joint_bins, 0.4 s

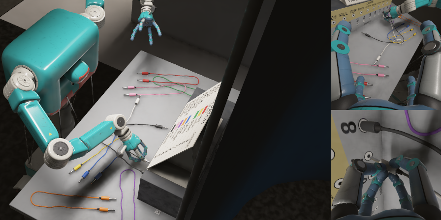R joints 65 42 -74 107 31 -76 -50, 547 -142 60, 67 1 -75, -53 71 -46, 10, tips 0 -8 118, 17 0 122, 0 15 121, -3 0 115. L joints 80 136 -92 133 -4 50 -118, 291 350 298, 42 -82 -39, -23 -51 83, 126, tips 0 73 123, 73 0 123, 0 -73 123, -73 0 123. Torso joints 465. Base. Camera 889 -1085 1513, -19 64 -74, 90 42 13

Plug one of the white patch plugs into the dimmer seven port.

128 127 128 126 127 129 128 0 128 128 128 128 128 128 128 128 128 128 128 128 128 128 128 128 128 128 128 255 128 128 128 128 128 128 128 128 128 128 128 128 128 128 128 128
